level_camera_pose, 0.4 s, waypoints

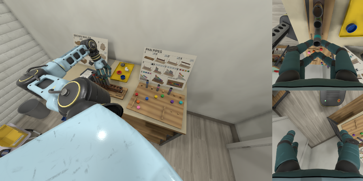R 409 254 -90, 0 100 0, -61 0 79, 112, tips 19 -66 131, 19 66 131, -19 66 131, -19 -66 131. L -212 470 495, 28 95 -13, 33 4 94, 14, tips 18 14 130, 19 -16 131, -19 -5 128, -19 5 128. Base. Head 52 53. Camera 660, 0 80 61, 100 0 0
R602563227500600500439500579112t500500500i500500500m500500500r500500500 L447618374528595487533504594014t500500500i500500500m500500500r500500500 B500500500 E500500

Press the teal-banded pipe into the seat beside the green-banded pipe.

R602564227500600500439500579112 L447620374528595486533504594000t500479490i500535480m500522485r500479487 B500500499 E499500
